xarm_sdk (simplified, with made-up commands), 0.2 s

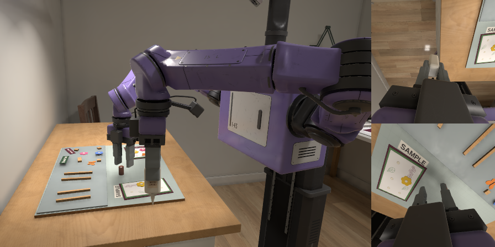R 475 -175 910, 0 1 -100, 65 -76 -1, 36. L 490 170 1023, 0 0 -100, -36 -93 0, 23. Base. Camera 664 687 1268, -41 -88 -25, -91 42 4
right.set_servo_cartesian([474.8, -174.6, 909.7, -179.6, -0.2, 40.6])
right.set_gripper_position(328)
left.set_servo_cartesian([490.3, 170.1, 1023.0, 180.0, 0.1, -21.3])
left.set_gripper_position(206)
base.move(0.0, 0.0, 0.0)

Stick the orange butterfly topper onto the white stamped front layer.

right.set_servo_cartesian([508.0, -237.8, 909.4, -180.2, 0.2, 53.6])
left.set_servo_cartesian([490.0, 170.1, 1023.1, 180.0, 0.2, -21.3])
left.set_gripper_position(0)
